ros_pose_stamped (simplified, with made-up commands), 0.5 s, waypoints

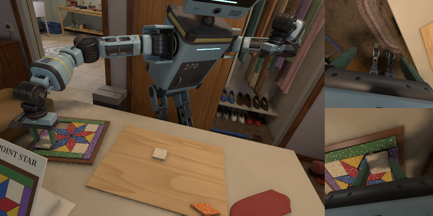R 187 -807 829, 0 0 -100, -53 -85 0, 52. L 406 149 1112, 0 0 -100, 0 -100 0, 110. Base. Camera 859 -741 1362, -69 49 -53, 52 85 11
right_pose: {position: {x: 0.1868, y: -0.8071, z: 0.8286}, orientation: {x: -0.962, y: 0.274, z: 0.001, w: 0.000}}
right_gripper: {position: 0.0515}
left_pose: {position: {x: 0.4064, y: 0.1488, z: 1.1117}, orientation: {x: 1.000, y: 0.000, z: 0.001, w: 0.001}}
left_gripper: {position: 0.1100}
base: {forward: 0.0000, left: 0.0000, turn_left: 0.000}

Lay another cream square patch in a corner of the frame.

right_pose: {position: {x: 0.1875, y: -0.8083, z: 0.8145}, orientation: {x: -0.962, y: 0.274, z: 0.001, w: 0.000}}
right_gripper: {position: 0.0498}
